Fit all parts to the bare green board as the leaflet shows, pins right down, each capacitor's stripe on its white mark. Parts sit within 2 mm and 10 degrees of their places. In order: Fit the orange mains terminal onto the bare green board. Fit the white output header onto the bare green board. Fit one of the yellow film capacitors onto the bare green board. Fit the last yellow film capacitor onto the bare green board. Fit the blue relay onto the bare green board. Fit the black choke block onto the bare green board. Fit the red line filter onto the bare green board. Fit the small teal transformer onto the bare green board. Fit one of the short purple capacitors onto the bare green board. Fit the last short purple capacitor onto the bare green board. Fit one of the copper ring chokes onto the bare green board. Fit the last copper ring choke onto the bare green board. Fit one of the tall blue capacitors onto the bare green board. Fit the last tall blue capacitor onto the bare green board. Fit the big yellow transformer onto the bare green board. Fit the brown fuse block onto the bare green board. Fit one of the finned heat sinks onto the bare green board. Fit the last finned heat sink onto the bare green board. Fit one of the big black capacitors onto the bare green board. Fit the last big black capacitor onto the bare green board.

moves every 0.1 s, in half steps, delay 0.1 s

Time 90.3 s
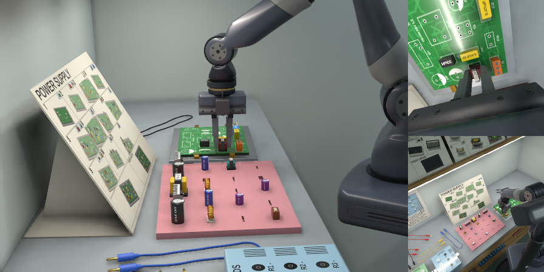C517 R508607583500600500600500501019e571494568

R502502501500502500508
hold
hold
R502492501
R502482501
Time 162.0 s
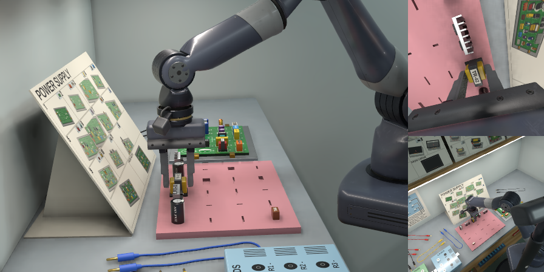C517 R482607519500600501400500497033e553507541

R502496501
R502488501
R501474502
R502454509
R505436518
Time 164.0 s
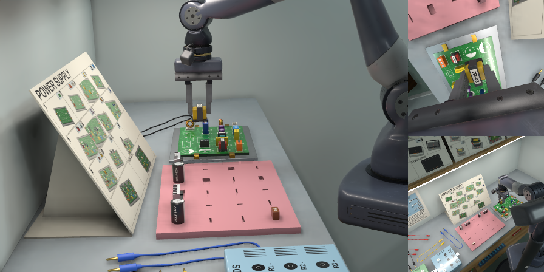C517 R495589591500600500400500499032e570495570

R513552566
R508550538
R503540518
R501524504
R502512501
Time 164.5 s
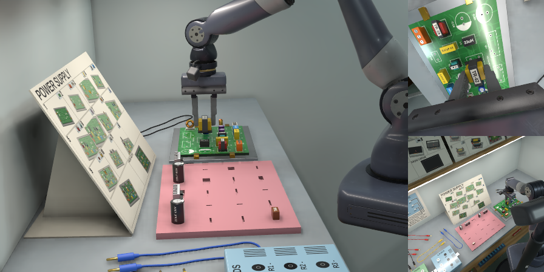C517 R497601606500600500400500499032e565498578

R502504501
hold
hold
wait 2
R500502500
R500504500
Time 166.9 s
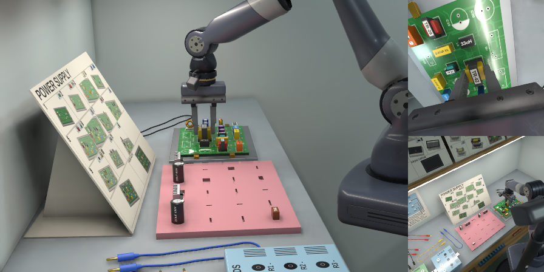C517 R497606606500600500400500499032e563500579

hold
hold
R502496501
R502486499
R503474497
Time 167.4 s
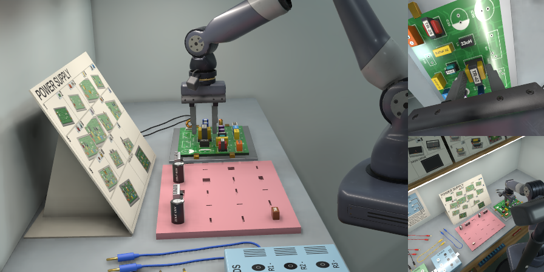C517 R497605606500600500400500499040e563500579

R505462489
R509458474
R515464444
R523476415500500500485
R530482392
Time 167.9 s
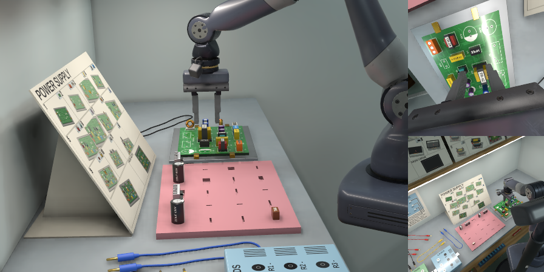C517 R499596597500600501400500499040e568496574

R534486377
R534492375
R535494373498498499500
R535496373
R534498375
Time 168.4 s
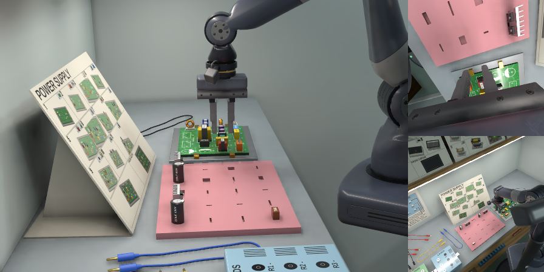C517 R508594563500600501400500499025e579490561

R535498373
R533498374
R533500372
R535502373498498499500
R534502375
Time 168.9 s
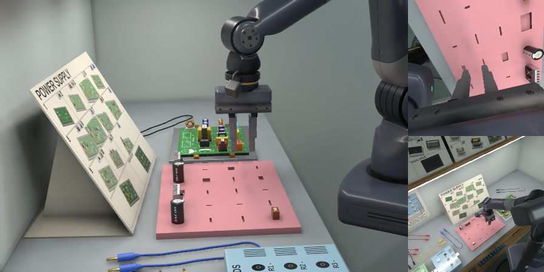C517 R517594528500600501400500498025e584488552

R532504376
R532506376
R529508386
R525512403496498499500
R518514428
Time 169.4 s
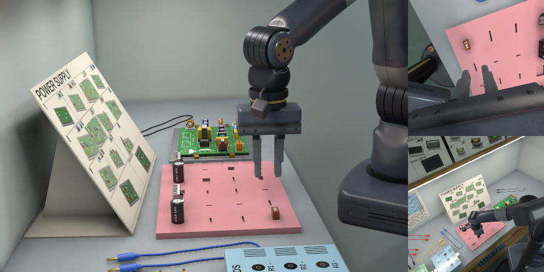C517 R525595495500600501400500497025e583491540

R512516458
R505514481
R502508494
hold
hold
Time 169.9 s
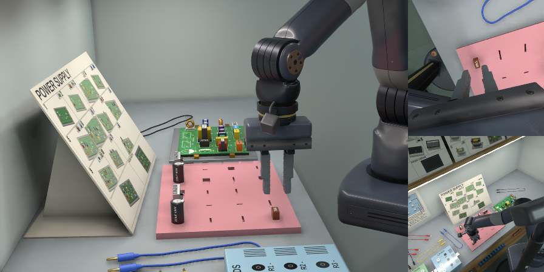C517 R527599487500600500400500497025e581493534

R499510502
R498524499500502500500
R498532499502502501500
R498534501
R499530502
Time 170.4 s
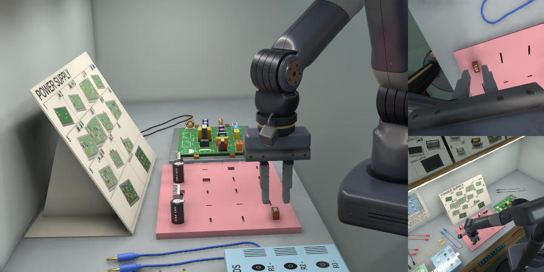C517 R526604487500600501400500498025e579495532

R499522502
R502514501
R502508501
hold
hold
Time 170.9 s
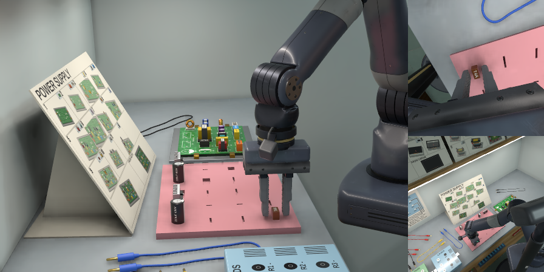C517 R526609487500600501400500498025e576496530

R499498502500500500475
hold
hold
hold
hold
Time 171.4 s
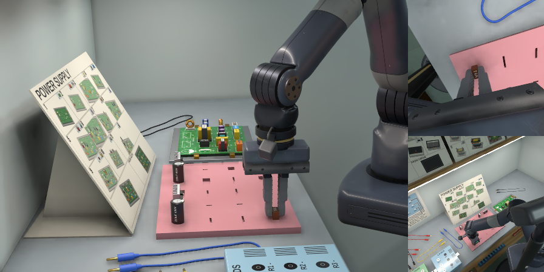C517 R526609487500600501400500498011e576496530

hold
R502496501
R502488501
R501476504
R500456515
R500442531
R496446559
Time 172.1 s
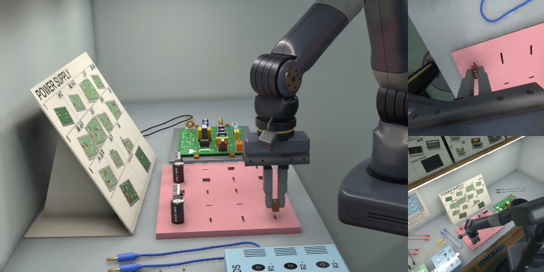C517 R526604488500600501400500498011e579494532

R493456585
R493468602500502500500
R494480606
R493486610
R492490612
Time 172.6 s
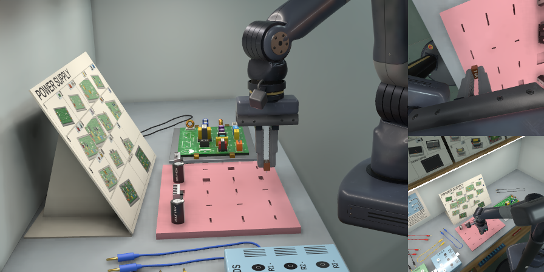C517 R525593510500600500400500498011e587488546

R492494612
R492496614
R492498612
R491500609
R490502611
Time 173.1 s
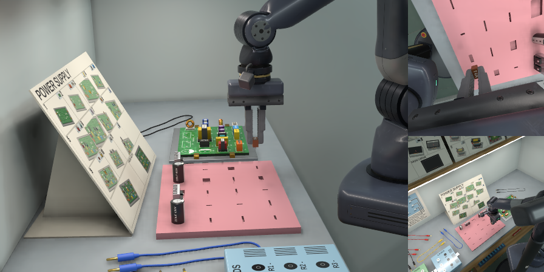C517 R522591540500600500400500498011e592486556

R490504611502502501500
R492506612
R492508612
R491512609
R491518608
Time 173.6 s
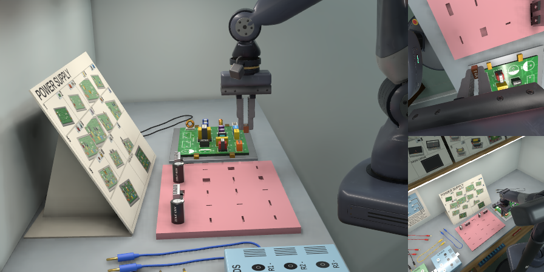C517 R520593570500600499400500499011e590487562

R491530599
R493540585
R495542555
R498538529
R499526510
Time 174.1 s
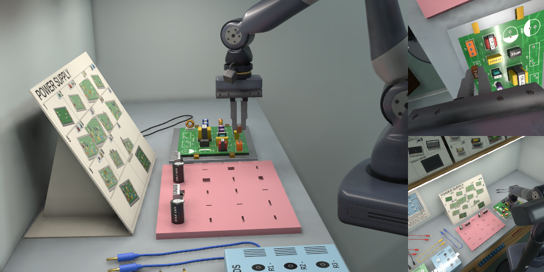C517 R518601594500600499400500499011e581490570

R499514504
hold
hold
hold
R502500501
R501502498
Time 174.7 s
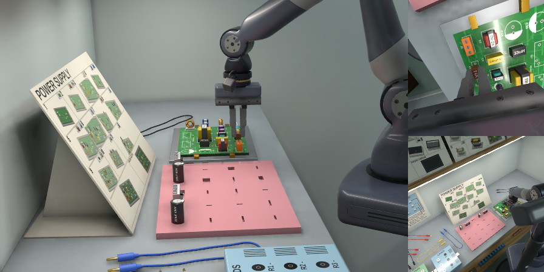C517 R518605595500600500400500499011e578491572

R501506498
R500508500
R502508501
R502506501
R502506501
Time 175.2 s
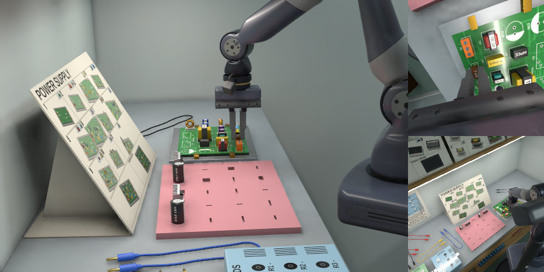C517 R518607595500600500400500499011e577491572

R502508501
R502506501
hold
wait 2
R502500501500500500510
R502500501500500500509
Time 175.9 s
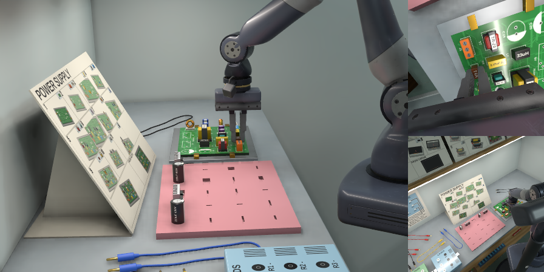C517 R518608595500600500400500499011e576492572

hold
R500500500
R500498500
R502488501
R502474501
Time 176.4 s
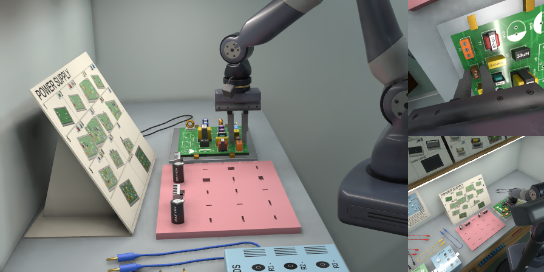C517 R518608595500600500400500499020e576492572

R497458495
R491446487
R474448466
R455460444500498500511
R441474428
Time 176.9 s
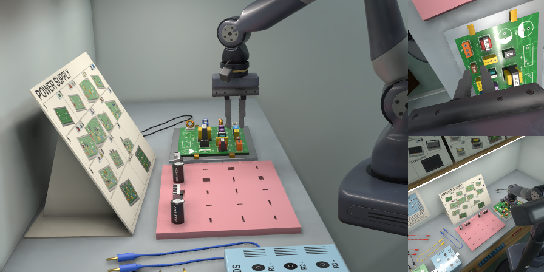C517 R515597591500600500400500499020e581490569

R435484420
R433492417
R432498417498498501500
R430502416
R433504419
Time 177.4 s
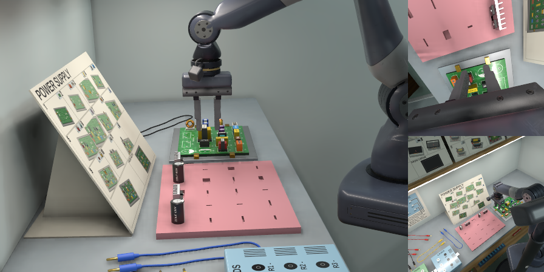C517 R497594570500600501400500498031e571493563

R443510428
R453516444
R470518465499498502500
R488516484
R497510495
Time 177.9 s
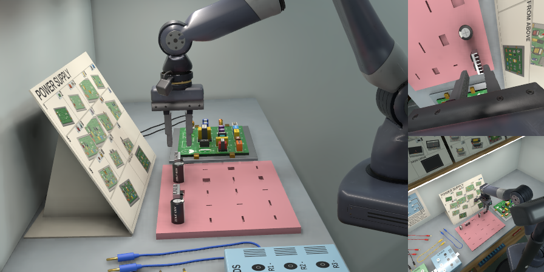C517 R482597552500600501400500497031e558500557

hold
hold
hold
R503508503
R503520503501500498500
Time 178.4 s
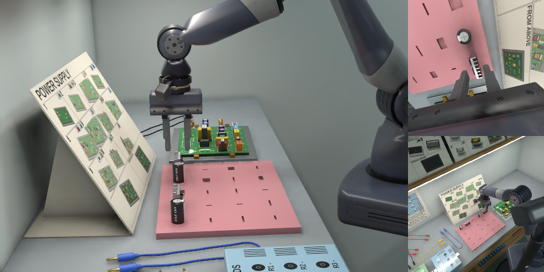C517 R481599552499600500400499497031e558501556

R501528502
R502532501
R504526501
R504518501
R502510501
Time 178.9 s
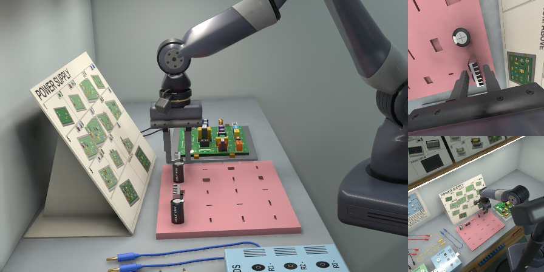C517 R482606552501600501400501497031e554503556

R502506501
hold
hold
R501498502500500500469
hold
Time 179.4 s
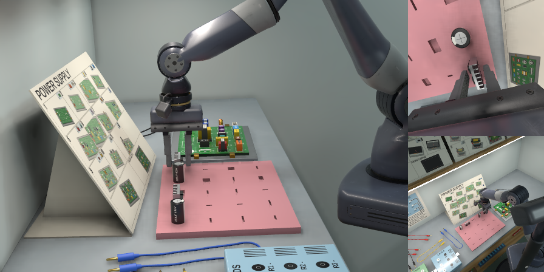C517 R482608552501600501400501497029e554504556

hold
hold
R502496501
R502488501
R502476501
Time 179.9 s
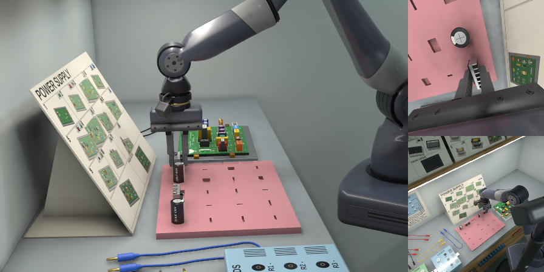C517 R482608552501600501400501497017e554504556

R503458505
R505442514
R506438533
R508444554500502500500
R508460577
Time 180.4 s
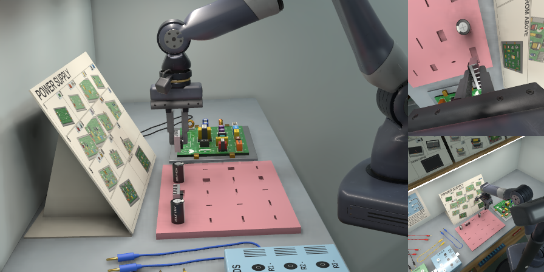C517 R482595557500600501400500497017e558500558

R509476594499502502500
R509488602
R510498600500502500500
R510510600
R509520594
